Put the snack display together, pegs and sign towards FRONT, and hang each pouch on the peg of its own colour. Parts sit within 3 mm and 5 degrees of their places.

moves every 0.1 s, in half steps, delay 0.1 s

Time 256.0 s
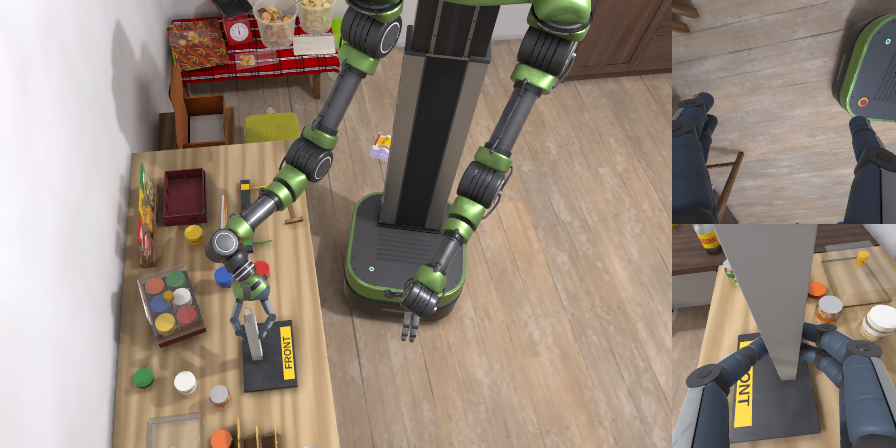C556 R454853406506557418400498492022t500480645i512520646m488519646e486816519 L559893441500600500512500599126t500575645i512426647m488426647e598809494

Rt500496500i500504500m500504500
Rt500493500i500506500m500506500
hold
hold
Rt500499501m500502501
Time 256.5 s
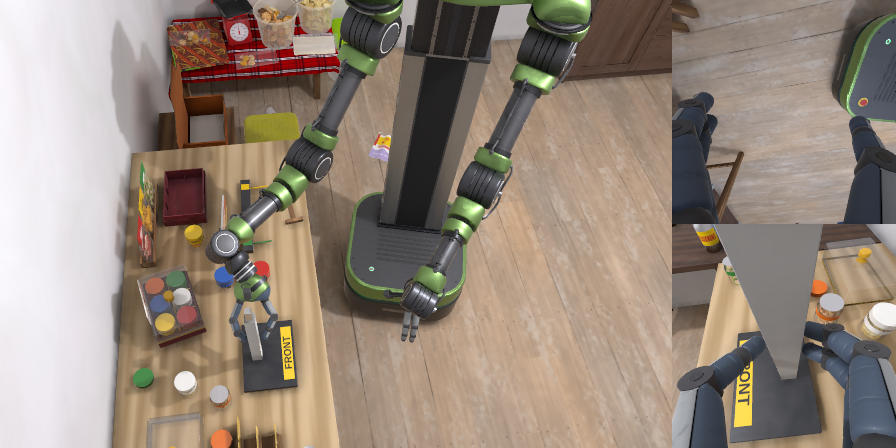C556 R454854406506557418400498492036t500472645i512526646m488526646e486816519 L559893441500600500512500599126t500575645i512426647m488426647e599809495

hold
Ri500501500
hold
hold
Rt500499500
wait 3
R502486514
R500476529500498500500
R498464547
R498456561t500496500i500504501m500504500
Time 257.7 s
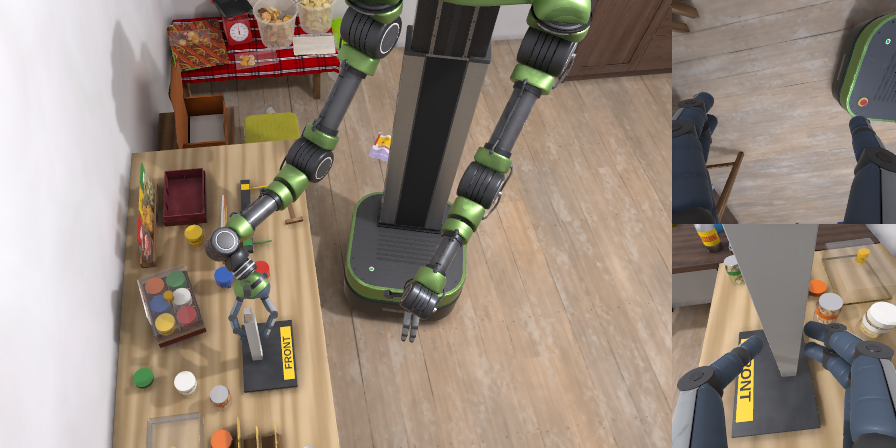C556 R454853408506557418400498491039t500471646i512527646m488527647e487817520 L559893441500600500512500599126t500575645i512426647m488426647e599809494

R498454574499496507500t500495500i500505501m500505500
R495456582498492514500
R494470580494486525500
R492484577494482534500
R492500568491478542500
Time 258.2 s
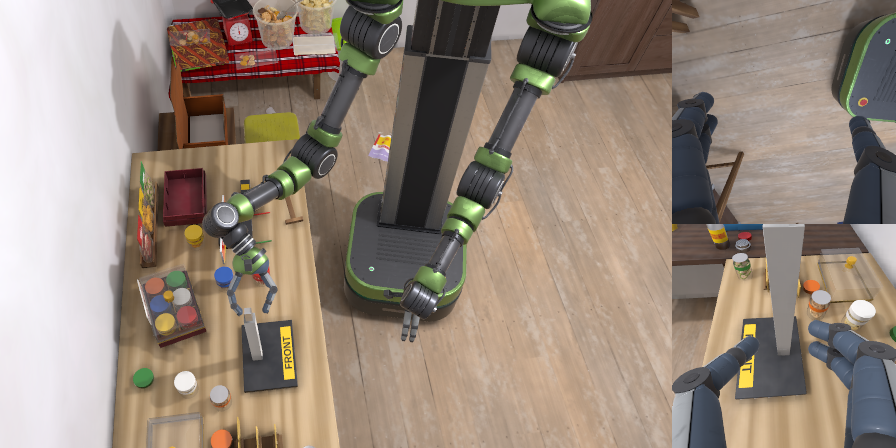C556 R452845422505556417401490487048t500466646i512532647m488532647e489823529 L559893441500600500512500599126t500575645i512426647m488426647e599809494

R493506561490474545500
R494512556491474546500
R493514554491472546500
R492514553491472546500
R492516553493472545500
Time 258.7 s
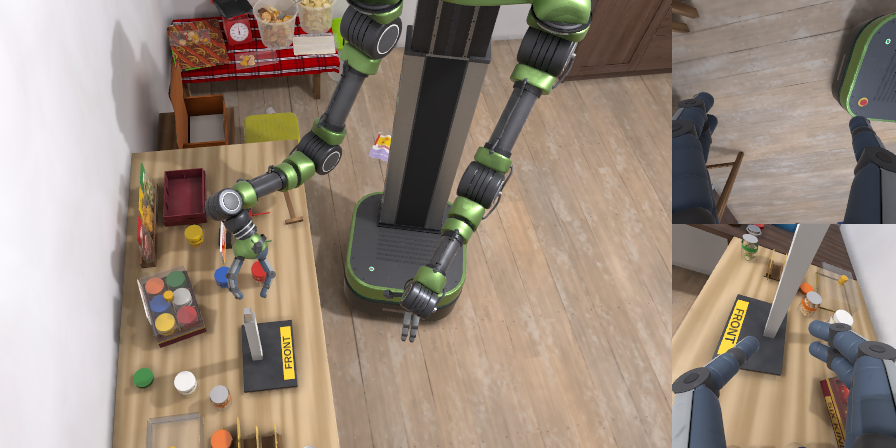C556 R450847433503552415412461473048t500466646i512532647m488532647e492828536 L559893441500600500512500599126t500575645i512426647m488426647e599809494

R492514553492472544500
R493516554492472544500
R492514557492472544500
R493514559493472545500
R493512559493470545500
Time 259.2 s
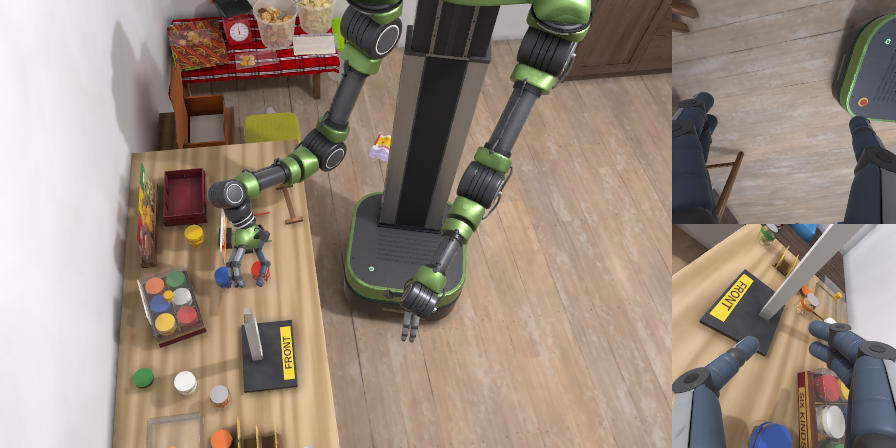C556 R448850443505548412433436461048t500466646i512532647m488532647e496831542 L559893441500600500512500599126t500575645i512426647m488426647e599809494

R493512559495470545500
R493510561496468544500
R494510563498468543500
R493510565500466542500
R494512567502466541500
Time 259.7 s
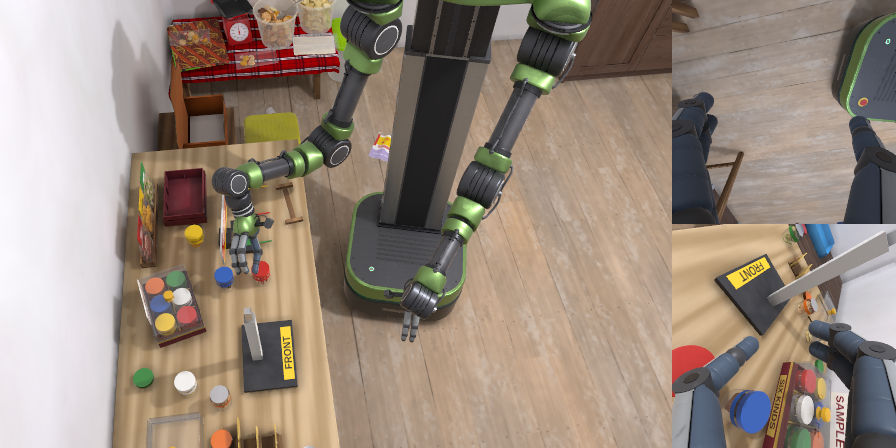C556 R447853454509547412464419453048t500466646i512532647m488532647e499834548 L559893441500600500512500599126t500575645i512426647m488426647e599809494

R494510567504466540500
R495510569505464539500
R499508572507462539500
R498508574507462539500
R500508575508462536500
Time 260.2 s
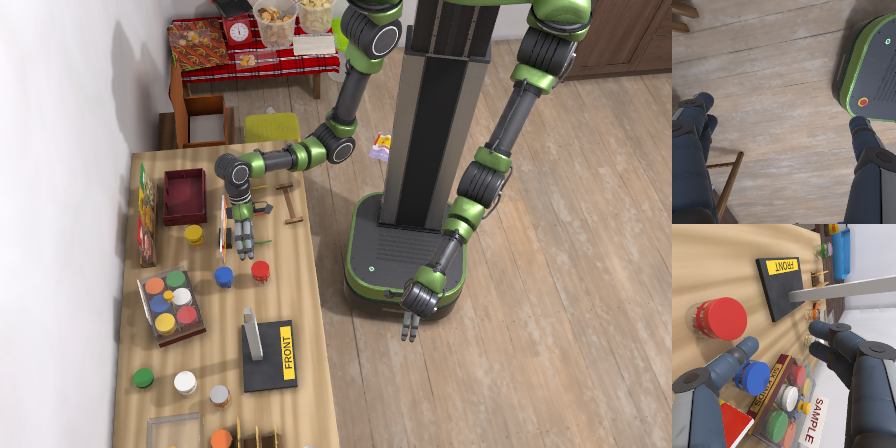C556 R445855467517552416498415447048t500466646i512532647m488532647e503836552 L559893441500600500512500599126t500575645i512426647m488426647e599809494

R499508578510462535500
R499506578512460534500
R502508579514460533500
R500506580515460533500
R503506581517460532500
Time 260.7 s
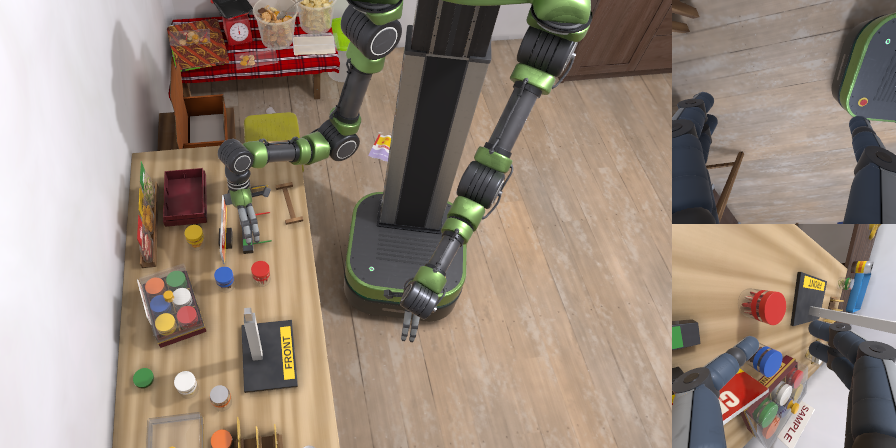C556 R445857482524562426531422445048t500466646i512532647m488532647e506837557 L559893441500600500512500599126t500575645i512426647m488426647e599809494

R504506582518460533500
R503504581520460533500
R503504581519460531500
R503504581521460530500
R502504579521460530500
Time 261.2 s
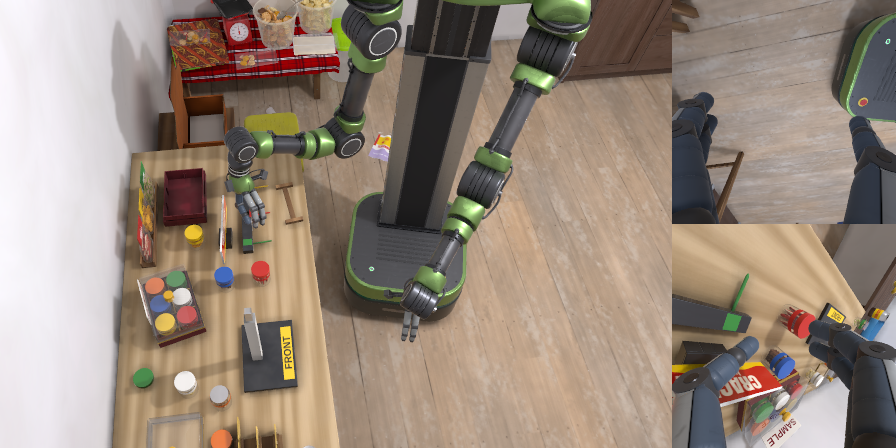C556 R445859497527576441560438449048t500466646i512532647m488532647e510838560 L559893441500600500512500599126t500575645i512426647m488426647e598809494

R501504577523460529500
R499504573523460529500
R497506572522460527500
R495508569522460527500
R493510565522460527500
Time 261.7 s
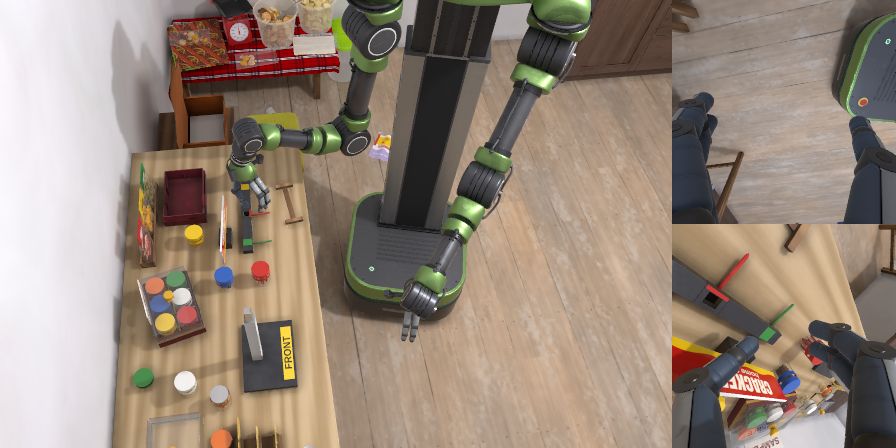C556 R445860512525588459582458461048t500466646i512532647m488532647e515839563 L559893441500600500512500599126t500575645i512426647m488426647e598809494

R491510560522460527500
R486512555524458526500
R484516550524458526500
R479518545524458526500
R477522540522458527500
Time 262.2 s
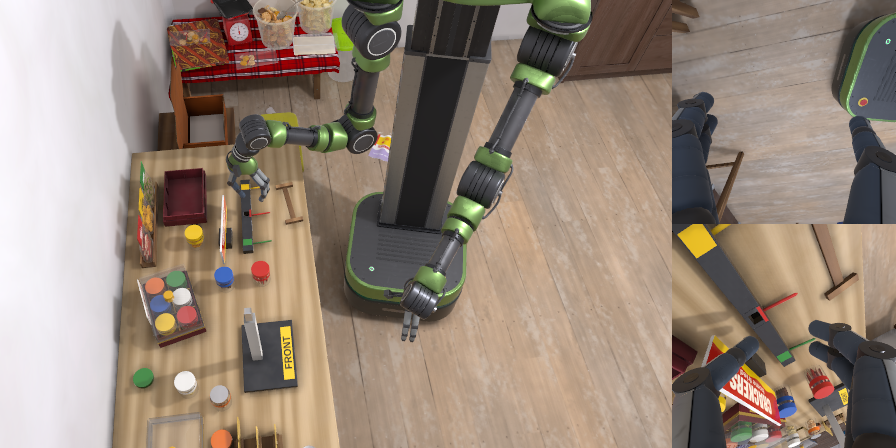C556 R442863523518596479596478481048t500466646i512532647m488532647e520839566 L559893441500600500512500599126t500575645i512426647m488426647e598809494

R475524536522460527500
R476528529520462524500
R475528523519464522500
R479524517518470518500
R484520512513476514500
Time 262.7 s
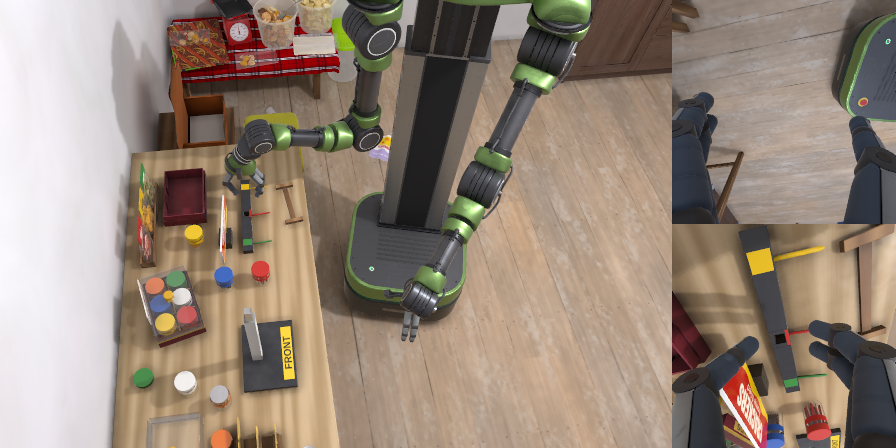C556 R436868529505600495600495505048t500466646i512532647m488532647e525840568 L559893441500600500512500599126t500575645i512426647m488426647e598809494

R490512507
R495506504504492505500
hold
hold
R503498501
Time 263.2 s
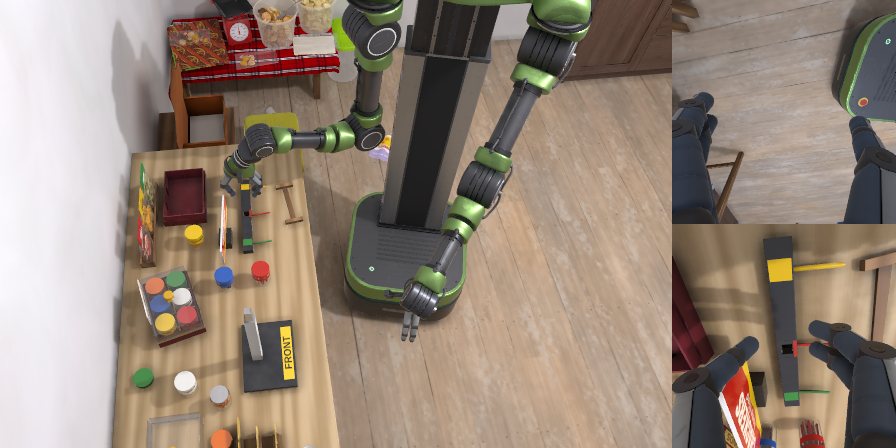C556 R434871531500600501599499513048t500466646i512532647m488532647e526840569 L559893441500600500512500599126t500575645i512426647m488426647e598808494

hold
R503500501
R503518501
R504538503498502501500
R504556503
R504564503
R503564501
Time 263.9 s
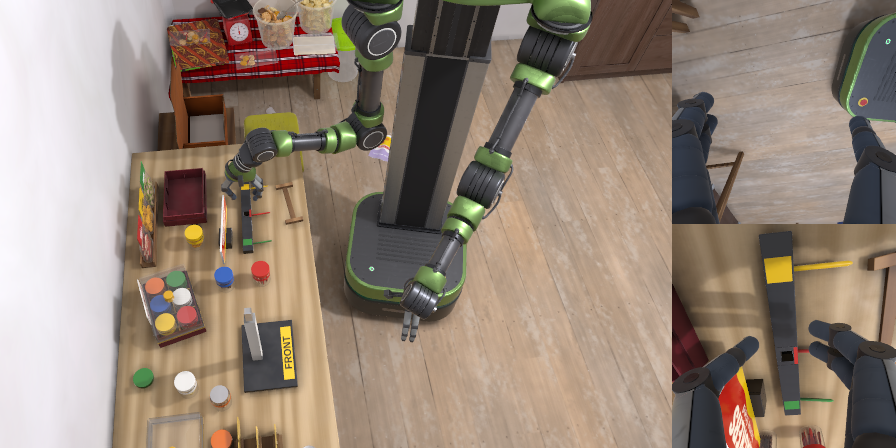C556 R435876531500600500599500513048t500466646i512532647m488532647e527840570 L559893441500600500512500599126t500575645i512426647m488426647e598809494

R503556501
R503538501
hold
hold
Rt500504500i500495500m500495500
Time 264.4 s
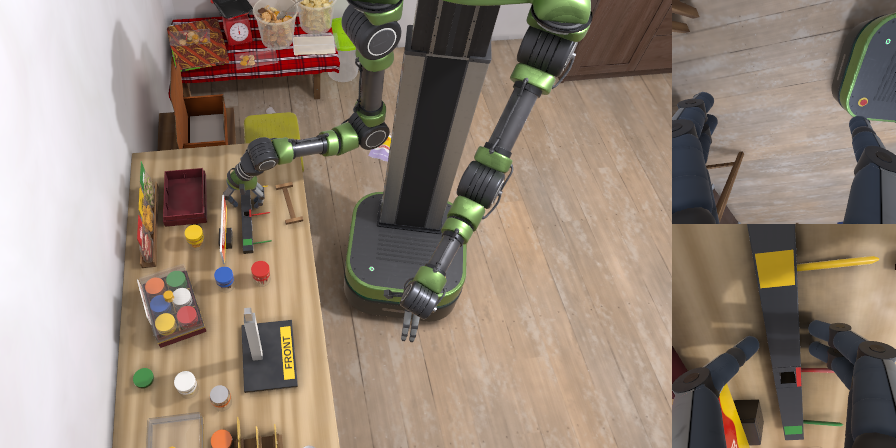C556 R435885531500600500599500513048t500466646i512532647m488532647e529839570 L559893441500600500512500599126t500575645i512426647m488426647e598808494

Rt500512500i500487500m500487500
R501498502t500512500
Rt500509500i500496500m500492500
Rt500509498i500492498m500492498
Rt500519492i500484494m500485494
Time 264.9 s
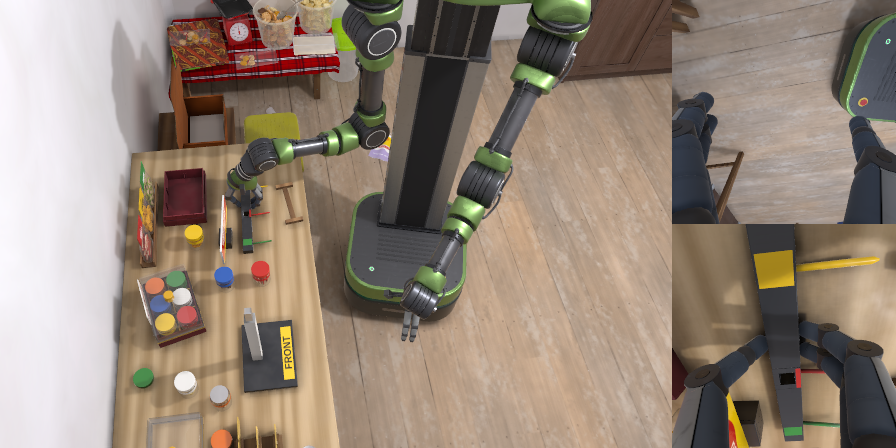C556 R435885531500600500599500513027t500477646i512522647m488522647e529839571 L559893441500600500512500599126t500575645i512426647m488426647e598808494

Rt500529485i500475489m500476489
Rt500530484i500474489m500475489
R501494502i500473489m500474489
R503482501
R503466501
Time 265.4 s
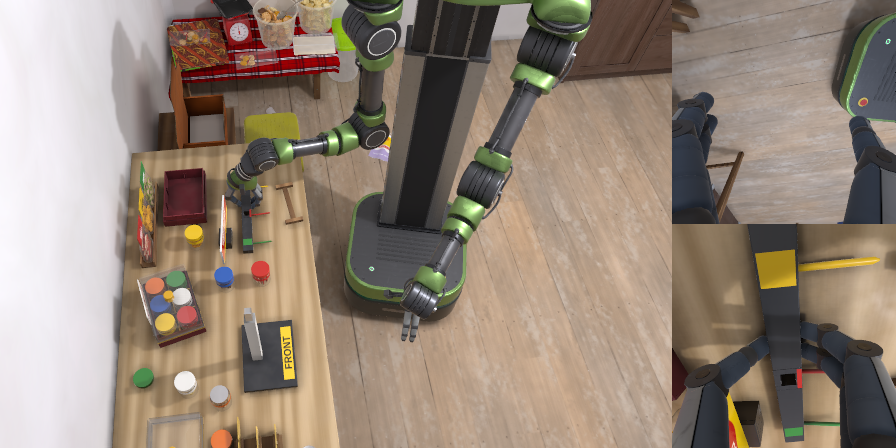C556 R435885531500600500599500513023t500480644i512520646m488520646e529839571 L559893441500600500512500599126t500575645i512426647m488426647e598809494

R503448501
R501436502
R501436502
R501442502
R503460501
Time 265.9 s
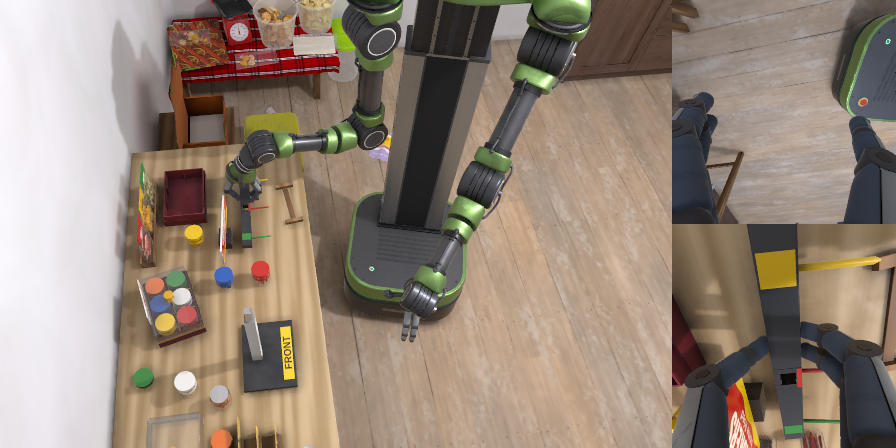C556 R435876531500600500599500513023t500480644i512520646m488520646e528839570 L559893441500600500512500599126t500575645i512426647m488426647e598809494

hold
hold
hold
hold
R491482509499502503500
R483464515501504506500
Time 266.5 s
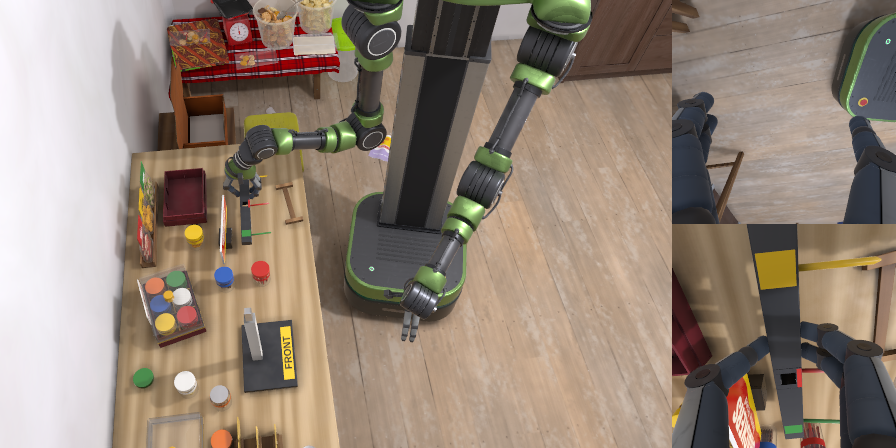C556 R435872531500600500599500513023t500480644i512520646m488520646e527840569 L559893441500600500512500599126t500575645i512426647m488426647e598809494

R478432504502506508500
R482408484
R490392447500500504500
R503392417500496500500
R509402389500492496500
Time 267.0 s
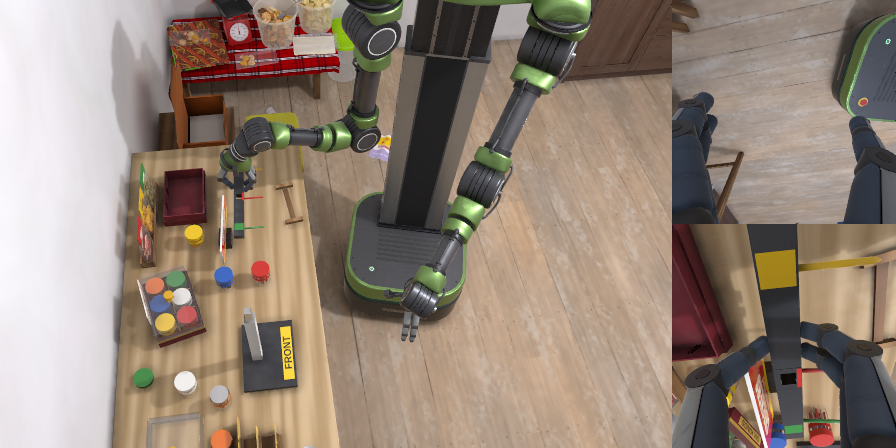C556 R431861529496600501599503510023t500480644i512520646m488521647e521840567 L559893441500600500512500599126t500575645i512426647m488426647e598809494

R514410376500490491500
R517418368499488489500
R516420366499488489500
R515420364499488489500
R512416366500490487500
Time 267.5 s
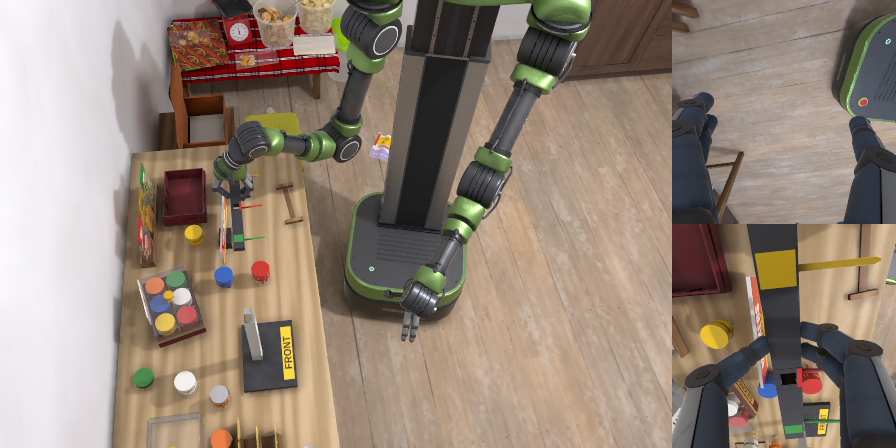C556 R433844506501600502599499517023t500480644i512520646m488521647e506837553 L559893441500600500512500599126t500575645i512426647m488426647e598809494

R508412368500492487500 L504498503
R504410369498494487500
R501408371497496488500t500528486m500473488
R499410372497498488500
R498414370495502489500
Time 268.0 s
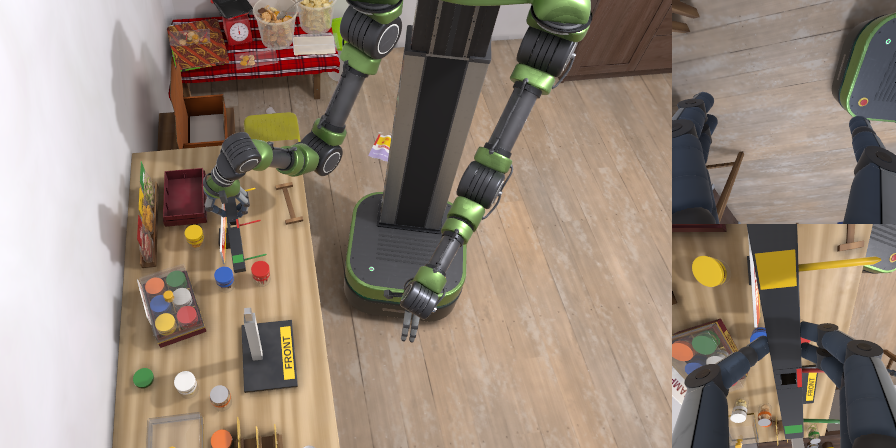C556 R434828481509600502597491522023t500480644i512520646m488520646e492826532 L559893441500600500512500599126t500575645i512426647m488426647e599809494

R499418368494504492500
R502426364493508494500
R509432361494510496500
R519440358492512497500
R530446357493512499500
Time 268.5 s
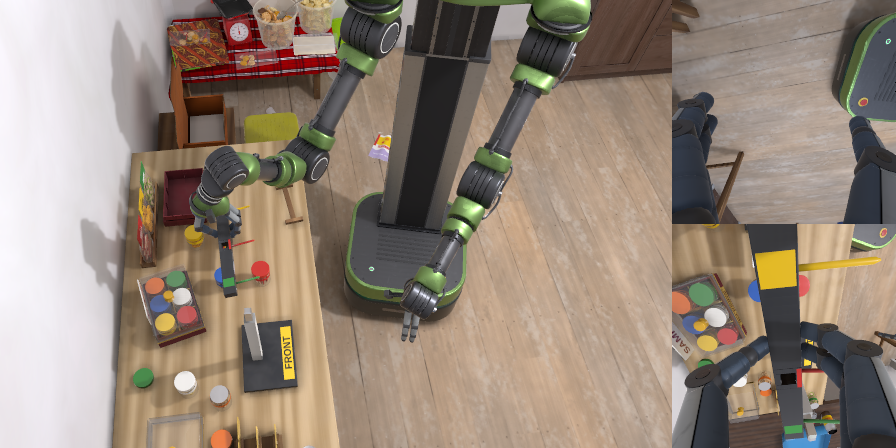C556 R434814455515599500597486519023t500480644i512520646m488520646e483810513 L559893441500600500512500599126t500575645i512426647m488426647e599809495

R547456360492510502500
R564466365494508505500
R585480376495506509500
R602490385498504510500
R611500403501500511500
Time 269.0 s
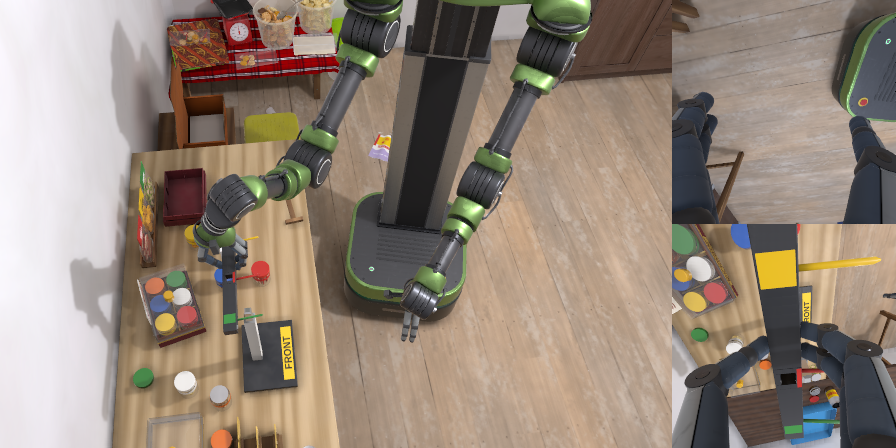C556 R443806428514599495598487513023t500480644i512520646m488520646e487795497 L559893441500600500512500599126t500575645i512426647m488426647e599809495

R612504418502498513500
R598506440503498512500
R578504459502498510500
R550500479
R527500492500500504500
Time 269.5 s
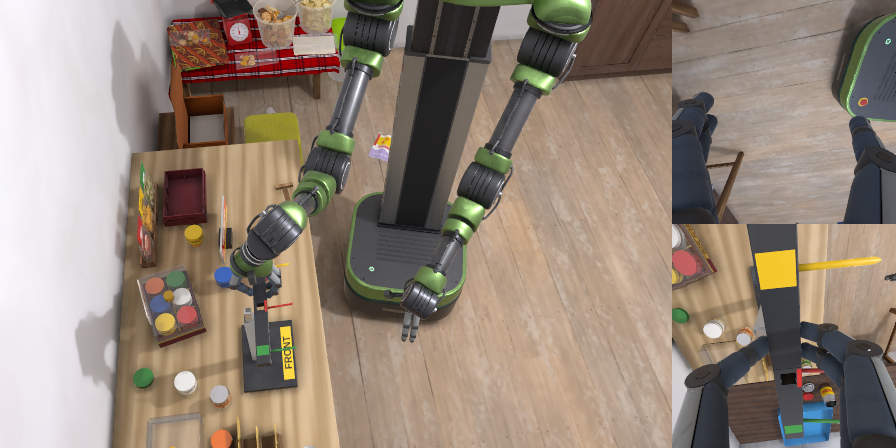C556 R462807412506600497599494513023t500480644i512520646m488520646e499791489 L559893441500600500512500599126t500575645i512426647m488426647e599809495

hold
hold
hold
hold
R488500508t500527487i500473488
R471504514
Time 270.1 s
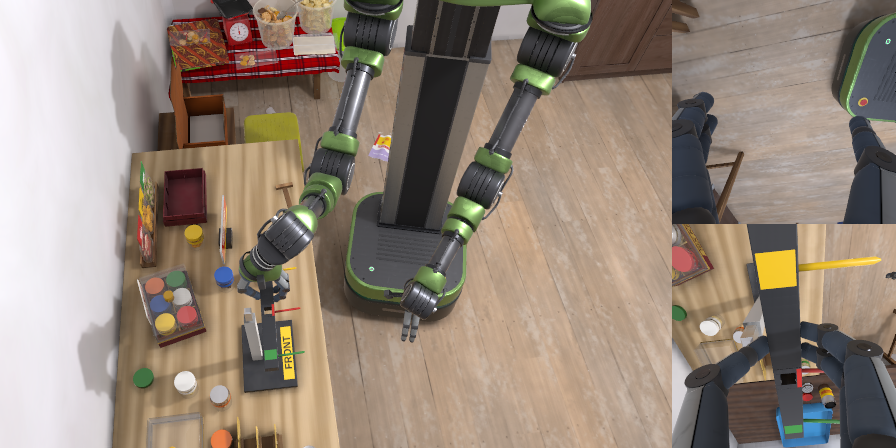C556 R465808411504600498599496513023t500480644i512520646m488520646e501791489 L559893441500600500512500599126t500575645i512426647m488426647e599809495

R452508521
R442510523500502500500
R443516525
R450520521
R467522515
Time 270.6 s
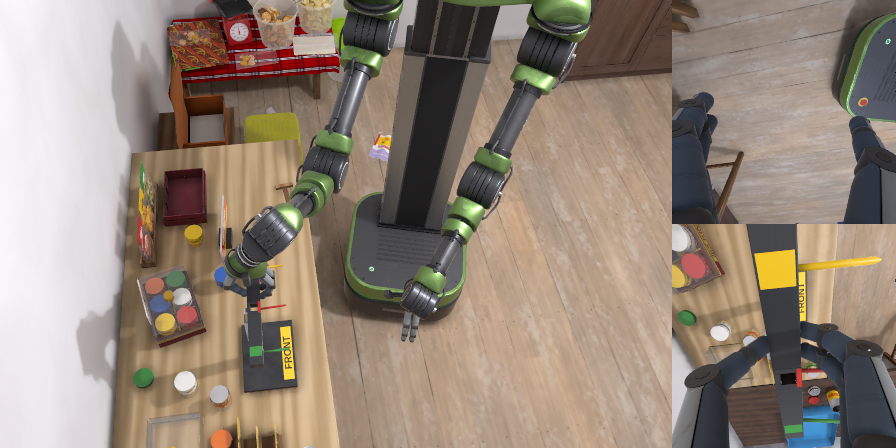C556 R456810414504600498599496513023t500480644i512520646m488520646e497792491 L559893441500600500512500599126t500575645i512426647m488426647e599809495

R485522510
R495526504
R502532504
R502540504
R502544504
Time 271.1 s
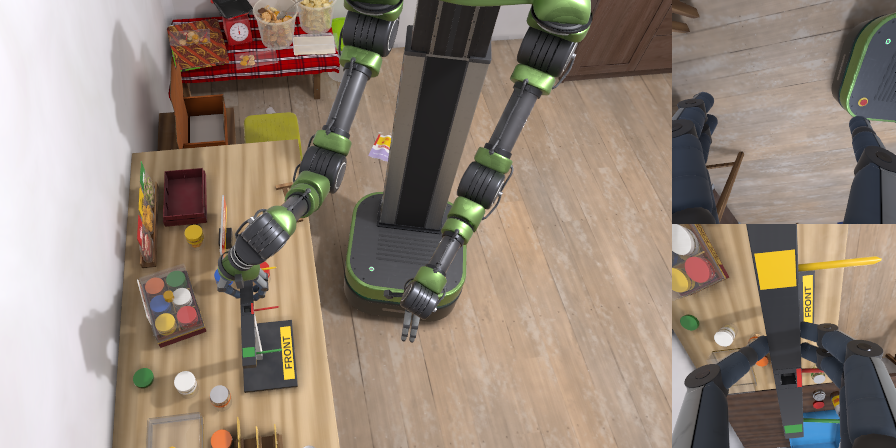C556 R452816415504600498599496513023t500480644i512520646m488520646e496794493 L559893441500600500512500599126t500575645i512426647m488426647e599809495

R502542504
R504536503
R504522503
R503510501
hold
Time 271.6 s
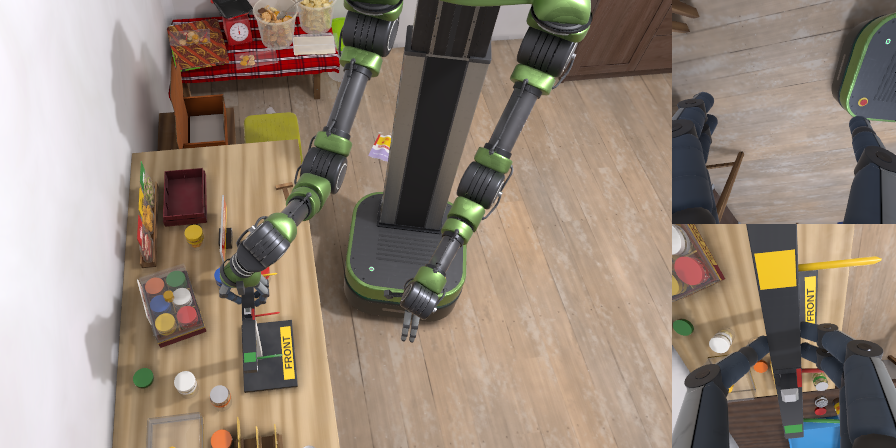C556 R452823415504600498599496512023t500480644i512520646m488520646e496797495 L559893441500600500512500599126t500575645i512426647m488426647e599809495

hold
hold
R504500503t500514495i500486495m500485495
Rt500499500i500499500m500499500
Rt500499500i500501500m500501500
Rt500498500i500503500m500503500
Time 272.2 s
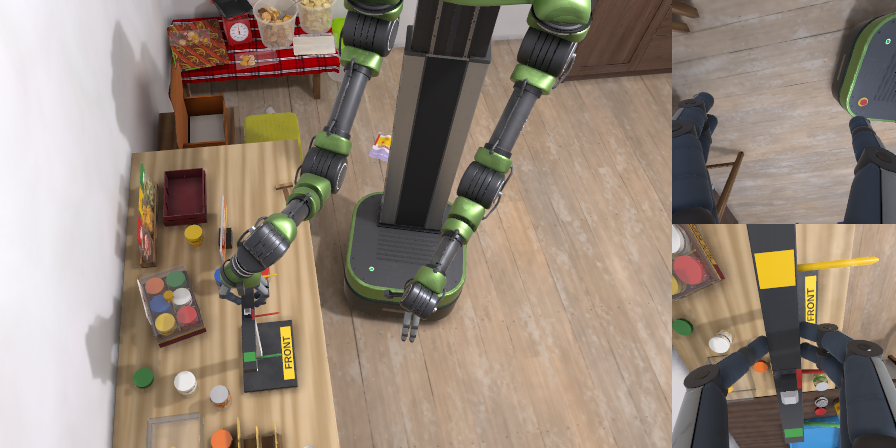C556 R452824415504600498599496512025t500478644i512521646m488520647e496798495 L559893441500600500512500599126t500575645i512426647m488426647e599809495

Rt500498500i500504500m500504500
Rt500493500i500508500m500508500
Rt500493501i500506500
Rm500504500
hold
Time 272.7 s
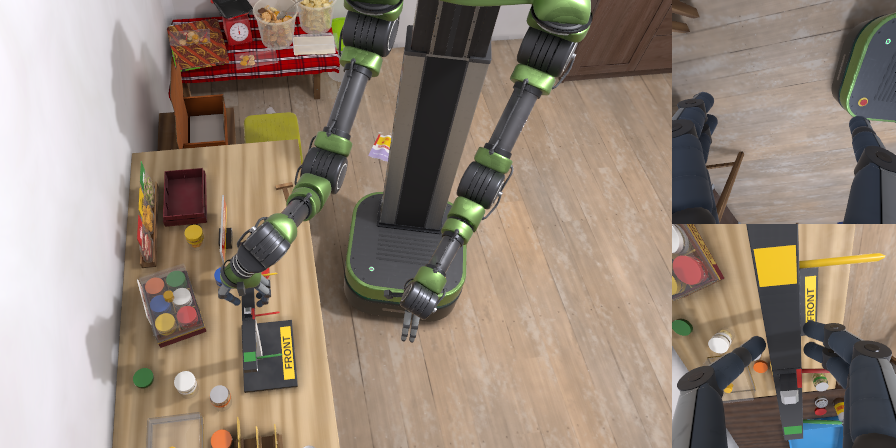C556 R452824415504600498599496512039t500472645i512528647m488528647e496798495 L559893441500600500512500599126t500575645i512426647m488426647e599809495

hold
hold
hold
hold
R501478502
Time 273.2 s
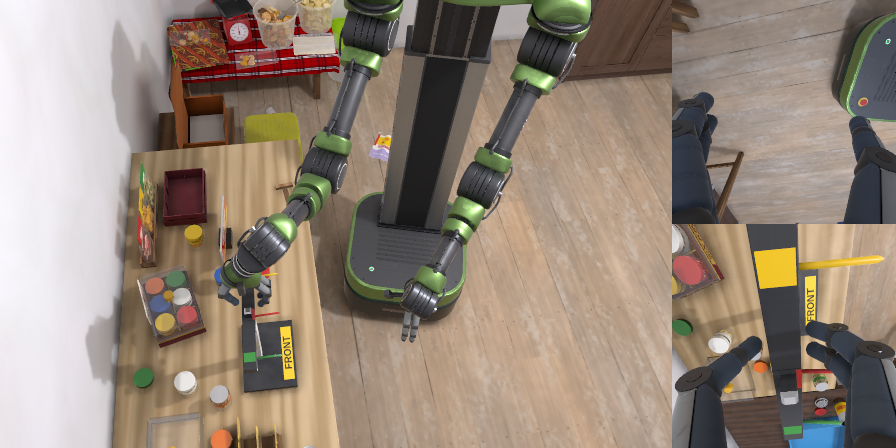C556 R452824415504600498599496512042t500470645i512529647m488529647e496798495 L559893441500600500512500599126t500575645i512426647m488426647e599809495

R501456502t500504500i500496500m500495500
R501430502t500505500i500495500
R496416506t500505500i500495500m500495500
R470422525t500505500i500495500m500495500
R440440546500502500500t500501500i500499500m500499500
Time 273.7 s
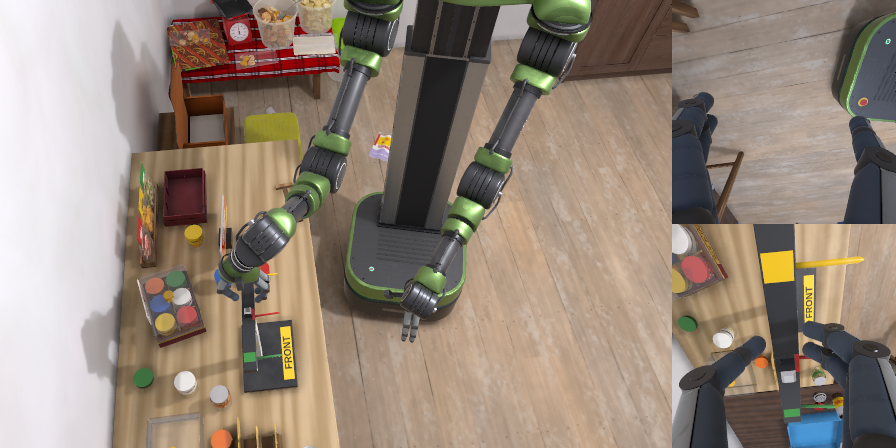C556 R452816415504600498599496512034t500474645i512525647m488525647e496795493 L559893441500600500512500599126t500575645i512426647m488426647e599809495

R411470569t500508497i500493498m500493498
R396500585500504500500t500503500i500497500m500497500
R396524598t500509497i500493498m500493498
R403538608500504500500t500499502i500500501m500501501
R420550616
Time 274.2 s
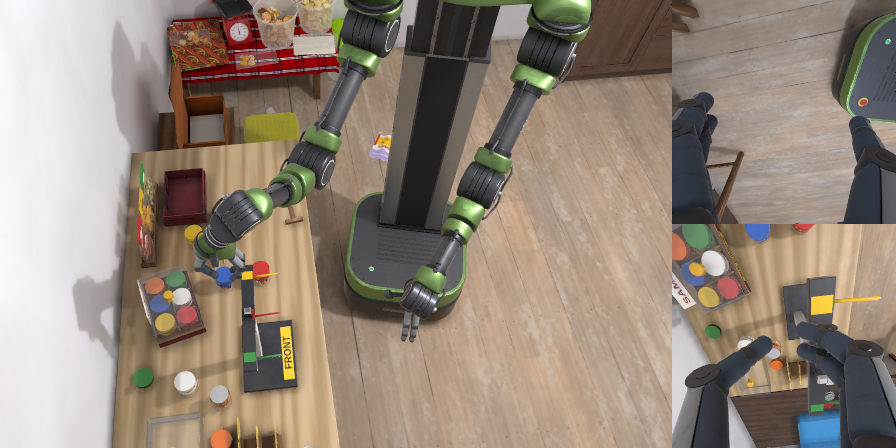C556 R437811427504600497599496511021t500481644i512519646m488519646e487796498 L559893441500600500512500599126t500575645i512426647m488426647e599809495

R439560622501502502500t500496502
R458568626m500501500
R475574629503502501500
R488578632503502501500
R496580632504502503500
